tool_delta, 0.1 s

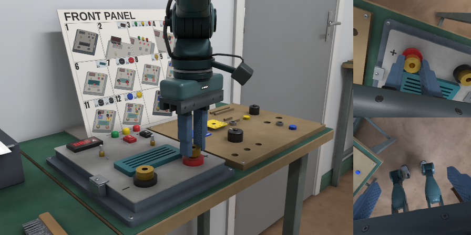R 527 -1 835, 0 100 0, 99 0 15, 110. L 26 220 535, 0 100 0, -67 0 -74, 25. Base. Camera 269, 0 30 95, 100 1 0

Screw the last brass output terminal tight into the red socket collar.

R500500500 L500500502500500547475 B500500500
